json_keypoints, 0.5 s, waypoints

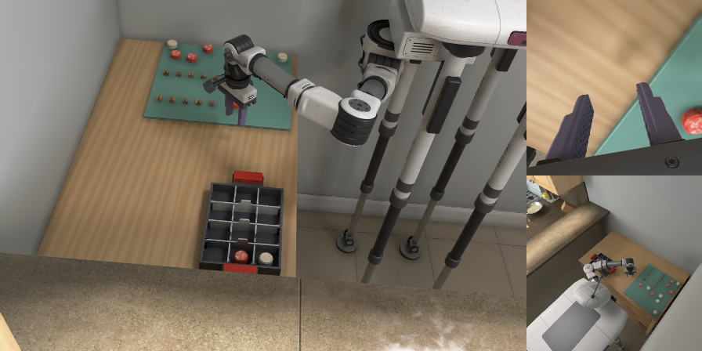R 638 95 83, 0 0 -100, 69 -72 0, 43. Base. Camera 602 1287 1140, -4 -68 -74, -100 -3 8
{"arm": {"points": [637.7, 95.1, 203.1, 616.3, 117.5, 83.0, 659.7, 72.5, 83.1]}, "base": [0.0, 0.0, 0.000]}

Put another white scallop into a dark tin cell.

{"arm": {"points": [659.2, -106.1, 187.9, 637.7, -83.7, 67.8, 681.1, -128.7, 67.9]}}
